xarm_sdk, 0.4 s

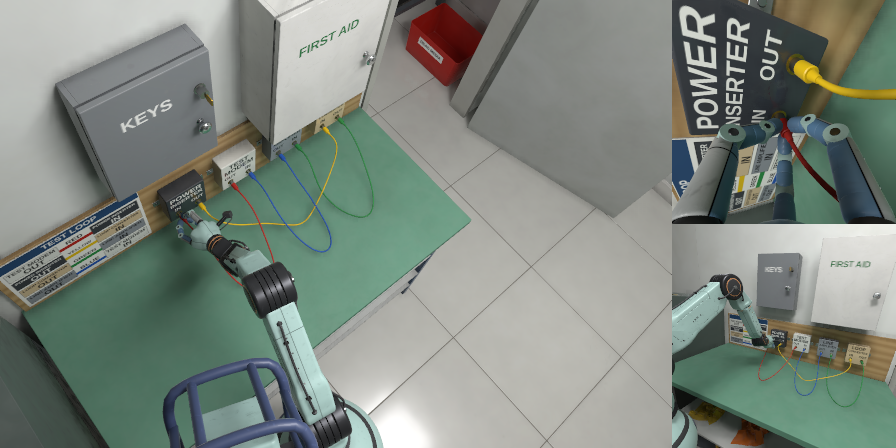R 688 -44 133, 92 13 -36, -38 22 -90, 8, tips 0 -10 145, 12 7 145, -11 7 146. Base. Camera -74 227 1677, 28 -37 -89, -61 -78 13
arm.set_servo_cartesian([687.9, -43.9, 133.4, -112.0, 14.8, -87.7])
arm.set_gripper_position(51)
arm.move_thumb(0.0, -10.3, 144.8)
arm.move_index(11.6, 6.7, 144.9)
arm.move_middle(-10.7, 7.5, 145.6)
base.move(0.0, 0.0, 0.0)

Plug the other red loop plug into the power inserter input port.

arm.set_servo_cartesian([686.3, -45.1, 134.1, -111.8, 14.8, -87.6])
arm.set_gripper_position(114)
arm.move_thumb(0.0, 11.7, 130.7)
arm.move_index(-17.1, -9.5, 122.3)
arm.move_middle(18.3, -10.9, 121.8)
base.move(0.0, 0.1, 0.0)
